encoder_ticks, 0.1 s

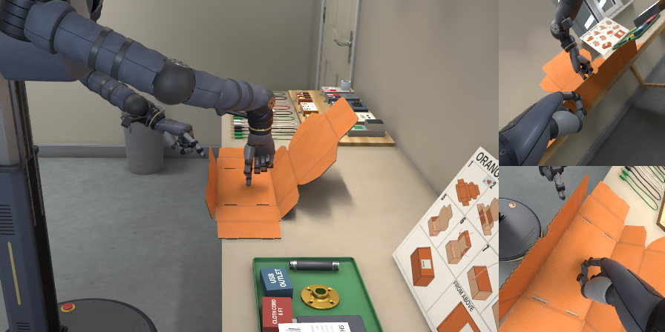R joints 67 10 -93 59 77 -68 -35, 549 -52 885, -3 -52 -85, 5 85 -52, 0, tips 33 78 95, 29 110 121, 5 40 64, -10 38 59, -22 38 54. L joints -24 36 -33 120 -32 -27 53, 356 130 870, 39 -16 -91, -84 33 -42, 0, tips 32 -78 95, 29 -110 122, 6 -40 64, -10 -37 59, -22 -37 55. Torso joints 835. Base. Camera 524 -1392 1505, 1 92 -40, 100 0 3
2807,2163,987,2725,2920,1278,1649,0,33,78,95,29,110,121,5,40,64,-10,38,59,-22,38,54,1777,2458,1675,3409,1686,1743,2652,0,32,-78,95,29,-110,122,6,-40,64,-10,-37,59,-22,-37,55,835,0,0,2048

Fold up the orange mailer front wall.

2804,2150,977,2707,2915,1273,1648,0,33,78,95,31,116,119,5,40,63,-10,38,58,-22,38,54,1749,2301,1695,3359,1528,1805,2663,0,32,-78,95,28,-109,122,6,-40,64,-10,-38,59,-22,-37,55,834,0,0,2048
